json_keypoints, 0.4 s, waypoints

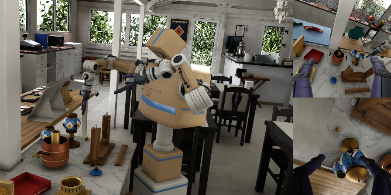R 346 -480 228, 13 -4 -99, 28 96 0, 80, tips 0 -49 146, 0 48 147. L 377 121 531, 58 -71 -40, -61 -71 35, 126, tips 0 75 146, 0 -74 147. Base. Camera 1002 1351 792, -52 -82 -22, -85 51 8
{"right": {"points": [330.5, -474.6, 346.6, 332.1, -527.8, 227.9, 360.3, -431.4, 227.6], "thumb": [0.0, -48.9, 146.0], "index": [0.0, 48.2, 146.6]}, "left": {"points": [307.1, 205.2, 578.6, 332.5, 68.9, 556.2, 422.0, 172.3, 504.9], "thumb": [0.0, 74.6, 146.0], "index": [0.0, -74.1, 146.5]}, "base": [0.0, 0.0, 0.000]}

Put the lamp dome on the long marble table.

{"right": {"points": [374.0, -428.3, 381.0, 391.8, -489.9, 267.7, 431.1, -397.1, 268.2], "thumb": [0.0, -49.4, 145.7], "index": [0.0, 48.9, 146.4]}, "left": {"points": [307.2, 206.0, 578.4, 332.7, 69.7, 556.1, 422.2, 173.1, 504.8]}, "base": [0.1, 0.0, 0.000]}
